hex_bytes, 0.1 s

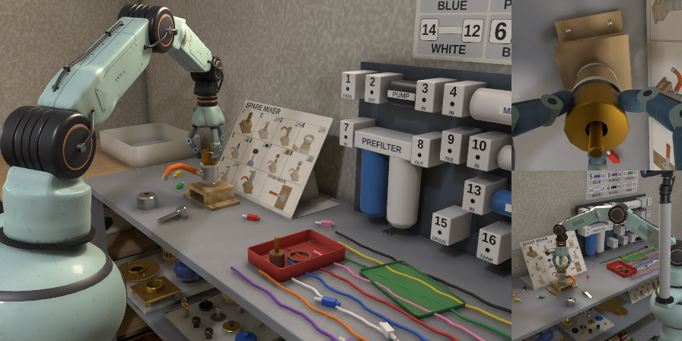R -142 404 1509, 0 100 0, 100 0 -5, 44, tips 0 -30 145, 26 15 145, -26 16 145. Base. Camera 547, 0 29 96, 100 1 0

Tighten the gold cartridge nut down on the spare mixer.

8008008007F07FBA88CAC800800800800800800800800800800800800
